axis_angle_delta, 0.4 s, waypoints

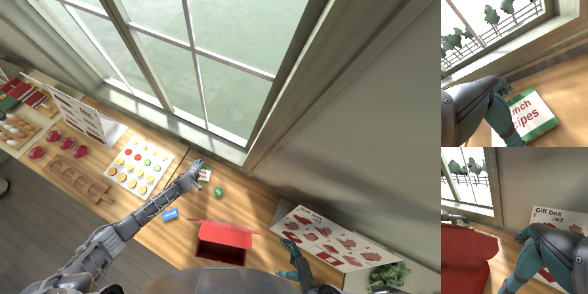R 12 -254 221, 18 51 -84, 94 -34 0, 96, tips 15 -12 123, 24 106 124, 6 106 125, -10 41 66. L 406 131 25, -1 -8 -100, -97 23 -1, 96, tips 15 21 118, 21 -114 119, 4 -115 120, -12 -115 116. Base. Head 0 69. Camera 216 0 964, 36 0 -93, 0 -100 0

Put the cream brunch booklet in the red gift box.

right position: 0.0 0.0 0.0; thumb: 0.0 0.0 0.0; index: 0.0 0.0 0.0; middle: 0.0 0.0 0.0; ring: 0.0 0.0 -0.1
left position: 0.0 0.0 -1.9; rotation: 0.10 -0.92 0.38 0.1; thumb: 0.0 0.0 0.0; index: 0.0 0.0 0.0; middle: 0.0 0.0 0.0; ring: 0.0 0.0 0.0
base: 0.0 0.0 0.0
head: 0.0 -0.1
